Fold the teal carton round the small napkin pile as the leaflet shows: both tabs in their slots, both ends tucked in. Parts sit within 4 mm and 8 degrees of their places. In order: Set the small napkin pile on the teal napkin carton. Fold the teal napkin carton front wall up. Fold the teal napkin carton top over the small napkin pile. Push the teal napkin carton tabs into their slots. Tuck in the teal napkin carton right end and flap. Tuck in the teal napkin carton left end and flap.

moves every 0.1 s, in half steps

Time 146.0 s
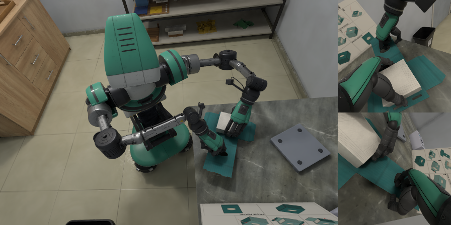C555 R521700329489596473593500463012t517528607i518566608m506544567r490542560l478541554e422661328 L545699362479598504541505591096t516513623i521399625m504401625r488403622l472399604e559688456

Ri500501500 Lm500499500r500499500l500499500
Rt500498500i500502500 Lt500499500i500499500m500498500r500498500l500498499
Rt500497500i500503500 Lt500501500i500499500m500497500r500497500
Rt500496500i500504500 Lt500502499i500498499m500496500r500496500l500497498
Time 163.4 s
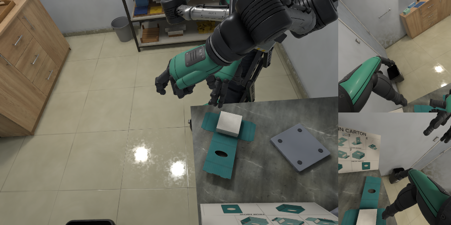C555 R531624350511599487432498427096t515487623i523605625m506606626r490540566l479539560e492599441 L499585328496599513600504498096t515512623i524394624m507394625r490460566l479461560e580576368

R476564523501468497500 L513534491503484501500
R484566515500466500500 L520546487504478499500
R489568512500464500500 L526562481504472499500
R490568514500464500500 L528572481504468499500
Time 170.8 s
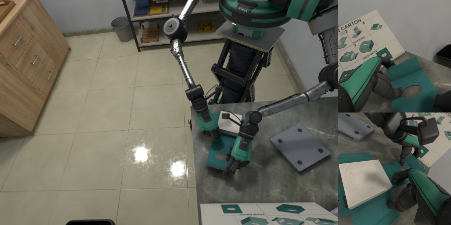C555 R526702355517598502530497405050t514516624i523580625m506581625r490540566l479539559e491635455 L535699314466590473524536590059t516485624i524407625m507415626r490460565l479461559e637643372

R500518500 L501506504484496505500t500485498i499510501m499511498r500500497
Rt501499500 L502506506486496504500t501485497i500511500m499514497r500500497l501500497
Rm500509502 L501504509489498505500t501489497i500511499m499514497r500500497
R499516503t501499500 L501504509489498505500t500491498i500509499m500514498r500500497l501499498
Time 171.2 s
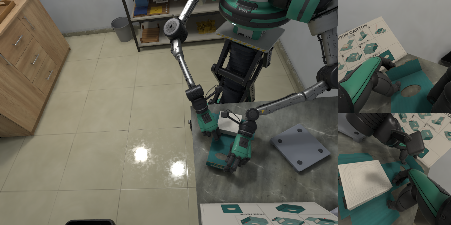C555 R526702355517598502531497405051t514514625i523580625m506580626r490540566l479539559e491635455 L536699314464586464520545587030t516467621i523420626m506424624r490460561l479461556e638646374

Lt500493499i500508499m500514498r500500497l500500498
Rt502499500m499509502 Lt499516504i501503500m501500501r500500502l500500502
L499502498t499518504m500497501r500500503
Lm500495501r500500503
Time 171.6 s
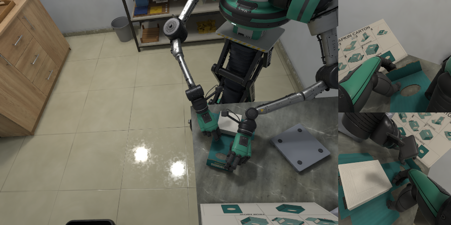C555 R526702355517598502531497405051t514514624i523580625m506580626r490540566l479539559e491635455 L536699315463584461519548586034t516474624i524426625m506426625r490460562l479460556e638647375

Rt502499500 Lr500500502l500500502
Rm499508502 Lr500500502
Lt499503500i499502500m500502500r500500502l500500502
Rt502498500 Lt499505500m500501500r500500502
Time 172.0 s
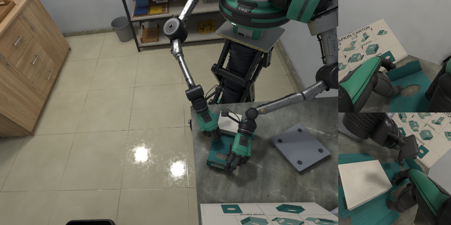C555 R527702355517598502531497405051t514514624i523580625m506580626r490540566l479539559e491635455 L536699315463584461519548586039t515478624i524425626m506424626r490460565l479460559e638647375

L501500497506502498500t499506500
L501496494514504496500m500501500l500501501
Rt502499500 L501492490522504490500t500505501m500502500
L501488487528504489500t500501501
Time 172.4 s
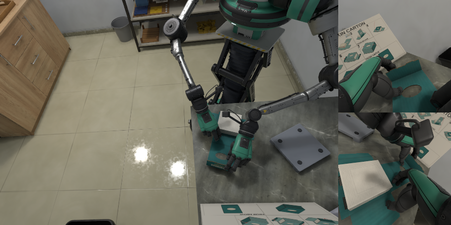C555 R527702355517598502531496405052t516513624i523580625m506580626r490540566l479539559e491635455 L536698314466590472523536590044t515484625i523425626m506424626r490460566l478461560e638644373

Rm500508501 L501486487531506489500t501498500m500502499
L500484488531508489500
R499516503 L496478493528506489500
Rt500499500m499507502 L491472501523504492500
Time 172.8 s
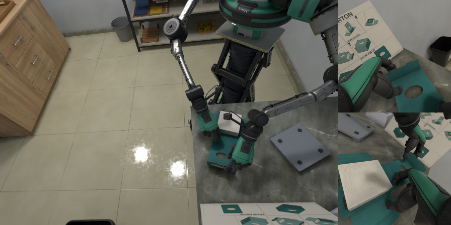C555 R527702355517598502531497405052t516513624i523580625m507581625r490540566l479539559e491635455 L536694314472596492529517594041t515481624i523425626m506425625r490460566l478461560e637637367

R499516503 L488468508519504492500
L490466511516504495500
Rt500500501 L495468515512504497500i501502499
Rm499507502 L501468516508502497500
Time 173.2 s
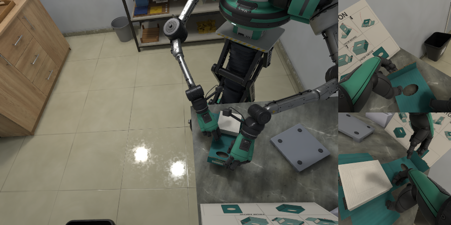C555 R527702355517598502531497405052t516513624i523580625m506581625r490540566l479539559e491635455 L535687317476597504533505594041t515481624i523426625m506425625r490460566l478461560e636634365

Rt499500500 L505468518506502498500
Rt499500500m500506502 L508470519506502498500i500501500
L509474521
L508476523502500499500m500502500e517482496
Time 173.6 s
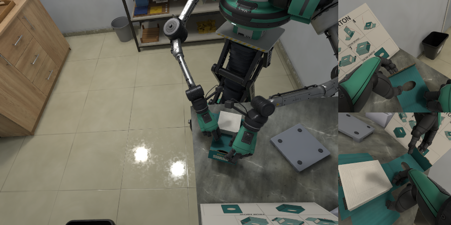C555 R527702355517598502531497405052t516513624i523580625m506581625r490540566l479539559e491635455 L536680322477597507534501594041t515481624i524426625m506425625r490460566l478461560e639631364

Rt499501500 L510478527
L510478527i499500500
L503490512
Rt498501500 L497504492i500499500
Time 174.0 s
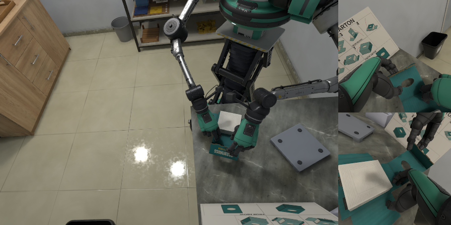C555 R527702355517598502530497405052t516514624i523580625m506581625r490540566l479539559e491635455 L538676326477597507534501594041t515481624i523426625m506425626r490460566l478461560e642628364

Rm499505502 L490518473
L485526459
L483528452
L483526452502500499500m500502499
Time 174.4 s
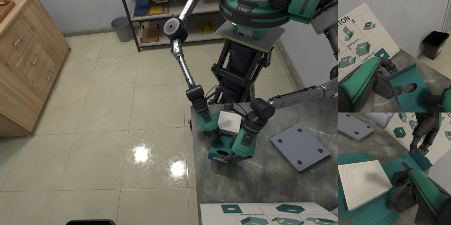C555 R527702355517598502530497405052t515513624i523580625m506581625r490540566l479539559e491635455 L535681320477597508534500594041t515481624i524425625m506425625r490460566l478461560e637630363

Rm500505502 L482508450502500496500m500502499
L481482448504500495500
Rm500504502 L483468452504500495500m500499500
L485468459503502493500
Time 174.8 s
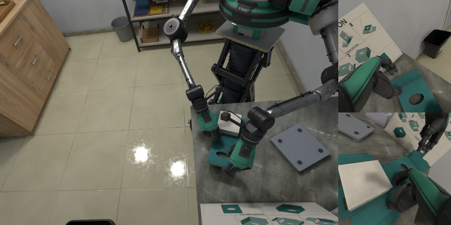C555 R527702355517598502530497405052t515513624i523580625m506581625r490540566l479539559e491635455 L532678310480597511534497594040t515481624i524425625m506427625r490460566l478461560e629630361

L491478475
Rt498502500 L495490489
hold
hold
Rt497502500
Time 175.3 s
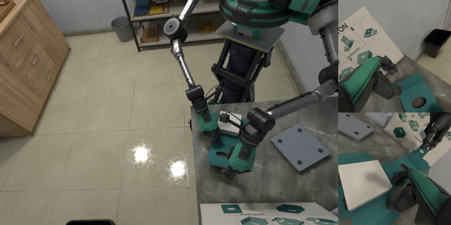C555 R527702355517598502530497405052t515513624i523580625m506580625r490540566l479539559e491635455 L531675307482598511535496594041t515481624i524425625m506426625r490460566l478461560e626629360

hold
L498504497
Rm500503502 L498506494
L498506494
hold
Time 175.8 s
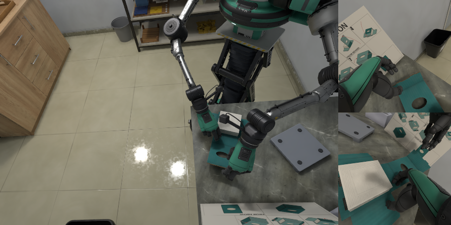C555 R527702355517598502530497405052t515513625i523580625m506580625r490540566l479539559e491635455 L531676306482598511535496594041t515481624i524425625m506426625r490460566l478461560e626629360

hold
R498508504t497501500i500502500m500505502 L491500489503500498500
R495498503t497500500i500503500m500506502 L481496479507500493500
R488490503503500498500t500498500m500506501 L469492468510500489500
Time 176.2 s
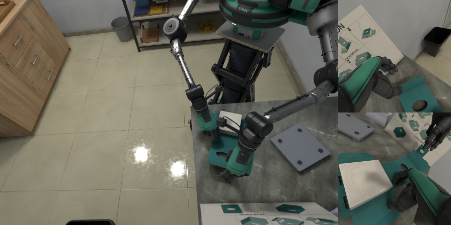C555 R526701355517598503531498405054t513514625i523582625m506584627r490540566l479539559e491634456 L528675303485598515535491593041t515481624i524425625m506426625r490460566l478461560e622629360

R478486503501502494500t502497500 L463490465510502486500
R466492510502504492500 L467490471507502488500
R464502519502504489500m500497499 L475490480505502492500
R480506535502504489500m500496498 L489494490502500496500
